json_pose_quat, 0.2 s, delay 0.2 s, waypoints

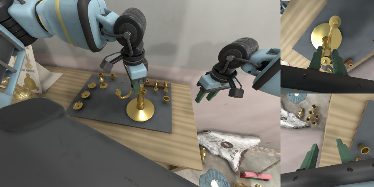R 542 -92 127, -1 0 -100, -63 78 0, 45. L 422 177 189, 0 -1 -100, 71 71 0, 24. Base. Head 26 50. Camera 173 33 491, 58 28 -76, 43 -90 0
{"right": {"position": [0.542, -0.092, 0.127], "rotation": [0.005, 0.333, -0.943, -0.001], "gripper": 0.045}, "left": {"position": [0.422, 0.177, 0.189], "rotation": [0.002, 0.381, 0.924, -0.002], "gripper": 0.024}, "base": [0.000, 0.000, 0.000], "head": [0.449, 0.869]}

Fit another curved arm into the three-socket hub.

{"right": {"position": [0.542, -0.092, 0.128]}, "left": {"position": [0.437, 0.173, 0.215], "rotation": [0.002, 0.378, 0.926, -0.002]}, "head": [0.442, 0.864]}
